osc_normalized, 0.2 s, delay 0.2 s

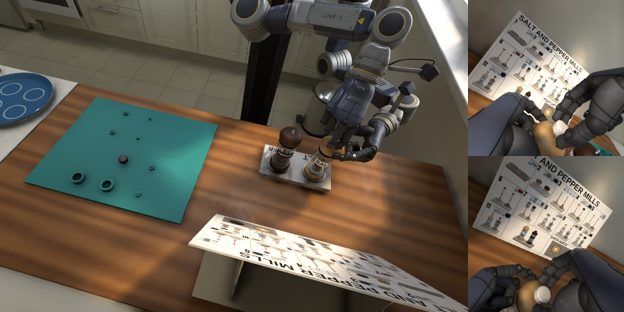R 505 232 1033, 0 0 -100, 96 -27 0, 29, tips 14 24 125, 23 68 126, 7 69 125, -10 40 62, -22 40 56. L 503 238 1003, 25 -95 -20, -97 -25 0, 33, tips 14 -14 124, 14 -79 125, 6 -45 63, -10 -43 56, -22 -42 51. Base. Camera 928 48 1463, -57 -8 -82, -24 97 7

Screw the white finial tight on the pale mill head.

[0.001, 0.002, -0.004, -0.005, 0.000, 0.649, 0.39, 0.000, 0.000, 0.000, 0.000, 0.000, 0.000, 0.000, 0.000, 0.000, 0.000, 0.000, 0.007, -0.001, 0.000, 0.010, 0.000, 0.000, 0.000, 0.000, 0.000, 0.000, 0.61, 0.000, 0.000, 0.000, 0.000, 0.000, 0.000, 0.000, 0.000, 0.000, 0.000, 0.000, 0.000, 0.000, 0.000, 0.000, 0.000, 0.000, 0.000]
